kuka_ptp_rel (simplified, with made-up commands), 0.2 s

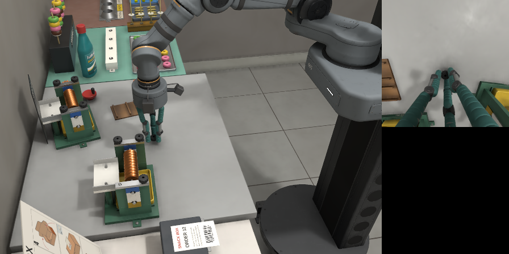R joints 52 -60 70 67 -13 50 -57, 621 -59 24, 0 0 -100, -78 63 0, 22. Torso joints 761. Base. Camera 649 866 821, -12 -76 -64, -99 16 0

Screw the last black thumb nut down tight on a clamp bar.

PTP_REL {A1 -1.80, A2 1.61, A3 -2.74, A4 -0.36, A5 -1.13, A6 3.73, A7 -7.70}
GRIP(18.5)
